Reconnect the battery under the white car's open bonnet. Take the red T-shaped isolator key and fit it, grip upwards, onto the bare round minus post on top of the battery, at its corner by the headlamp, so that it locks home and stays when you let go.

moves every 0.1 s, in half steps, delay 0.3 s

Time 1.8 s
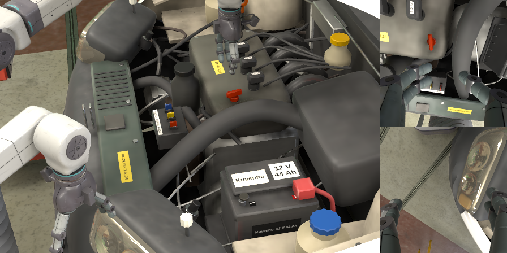C538 R437735463500600500557500582126t500425646i512574647m488574647e358689408 L517739621497600504529505405039t500531646i512475647m488475647e424677637

L501506508500494498500t500501501i500494501m500494501
hold
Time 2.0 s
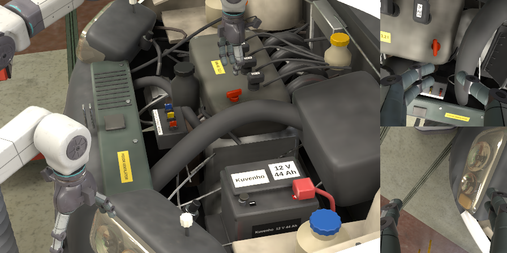C538 R437735463500600500557500582126t500425646i512574647m488574647e358689408 L519743625497600505537506407027t500525644i512481645m488481645e427677635

hold
Lt500502501
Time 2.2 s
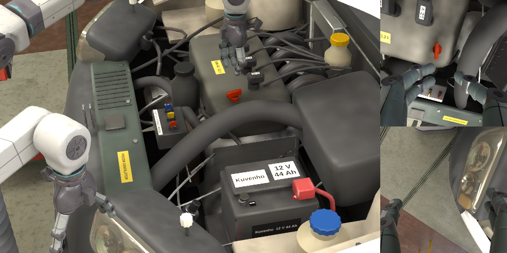C538 R437735463500600500557500582126t500425646i512574647m488574647e358689408 L520745626498600505539505408026t500523644i512480646m488480646e427677635

hold
hold
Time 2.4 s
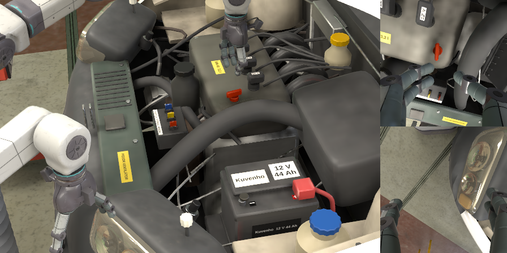C538 R437735463500600500557500582126t500425646i512574647m488574647e358689408 L520745626498600505540505408031t500525645i512476646m488476646e428677635

L493506507
L494520513
L495534519
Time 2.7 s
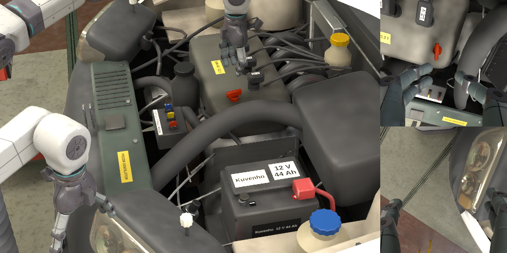C538 R437735463500600500557500582126t500425646i512574647m488574647e358689408 L520745626498600505540505408034t500526646i512475646m488475646e428677635

L497544523500502500500
L497550521
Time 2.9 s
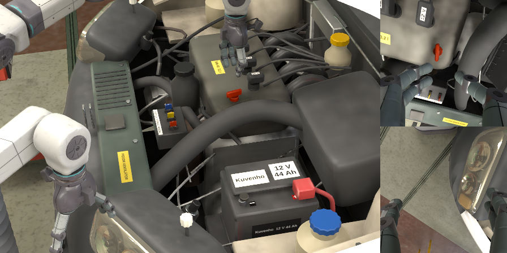C538 R437735463500600500557500582126t500425646i512574647m488574647e358689408 L520747627498600505539505408034t500526646i512475646m488475646e428678635

L494554515
L493550509
